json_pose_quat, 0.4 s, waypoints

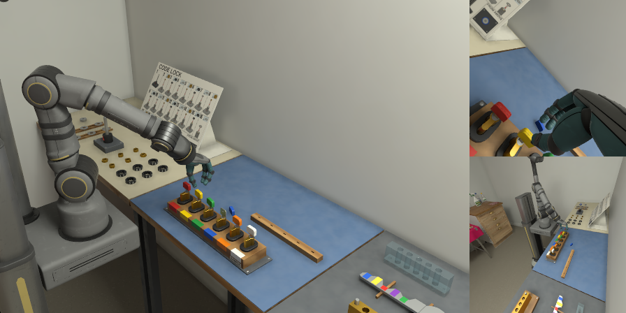R 354 -153 125, 2 0 -100, 100 0 2, 18, tips 14 24 105, 17 55 106, 3 54 105. Base. Camera -335 -1098 823, 58 67 -47, 75 -66 1
{"arm": {"position": [0.354, -0.153, 0.125], "rotation": [0.004, 0.709, 0.706, 0.007], "gripper": 0.018, "thumb": [0.014, 0.024, 0.105], "index": [0.017, 0.055, 0.106], "middle": [0.003, 0.054, 0.105]}, "base": [0.000, 0.000, 0.000]}

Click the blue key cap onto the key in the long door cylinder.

{"arm": {"position": [0.397, -0.175, 0.109], "rotation": [0.004, 0.773, 0.635, 0.002], "thumb": [0.013, 0.024, 0.105], "index": [0.018, 0.055, 0.106], "middle": [0.003, 0.054, 0.106]}}
